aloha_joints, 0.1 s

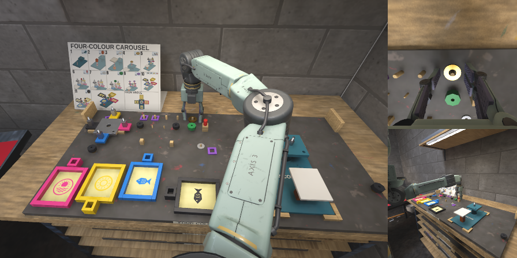R joints 27 101 -100 64 -76 86 36, 871 53 37, 0 0 -100, 0 -100 0, 53. Torso joints 618. Base. Camera 239 5 553, 73 5 -68, 7 -100 0
[0.466, 1.761, -1.742, 1.111, -1.324, 1.504, 0.621, 0.44, 0.618, 0.000, 0.000, 0.000]

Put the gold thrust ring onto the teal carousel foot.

[0.466, 1.761, -1.742, 1.111, -1.324, 1.504, 0.621, 0.11, 0.618, 0.000, 0.000, 0.000]
